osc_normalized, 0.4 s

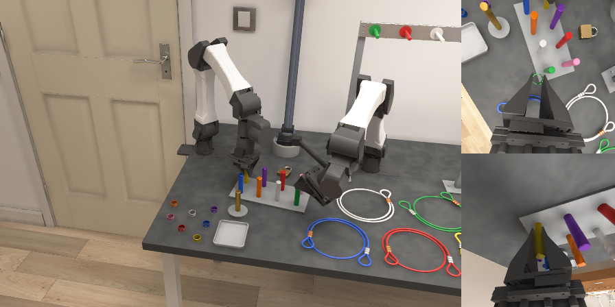R 236 -109 42, 17 -4 -98, 27 96 0, 16. L 369 59 114, -31 -43 -85, -80 60 -2, 19. Camera 1351 49 797, -84 -16 -52, -19 98 0

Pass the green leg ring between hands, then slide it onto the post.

[0.000, 0.000, 0.000, 0.000, 0.000, 0.000, 0.85, -0.182, 0.003, -0.019, 0.017, 0.026, -0.148, 0.60]
